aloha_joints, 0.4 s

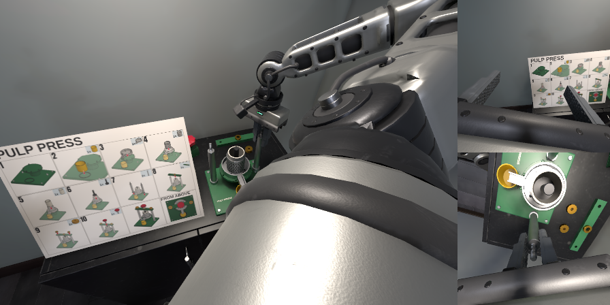R joints 45 115 -72 125 -88 61 -68, 228 -466 169, 0 1 -100, 98 -18 0, 19. L joints 38 53 -10 138 -110 70 0, 425 150 423, 69 -61 -39, -72 -63 -30, 110. Torso joints 482. Base. Head -57 47. Camera 83 -67 555, 37 -57 -73, -84 -54 0
[0.671, 0.929, -0.174, 2.413, -1.913, 1.224, 0.006, 1.00, 0.793, 2.010, -1.259, 2.175, -1.532, 1.057, -1.182, 0.18, 0.482, 0.000, 0.000, 0.000, -0.998, 0.819]

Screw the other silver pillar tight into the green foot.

[0.669, 0.930, -0.173, 2.413, -1.912, 1.223, 0.006, 1.00, 0.780, 1.994, -1.278, 2.168, -1.556, 1.031, -1.171, 0.11, 0.483, 0.000, 0.000, 0.000, -0.997, 0.819]
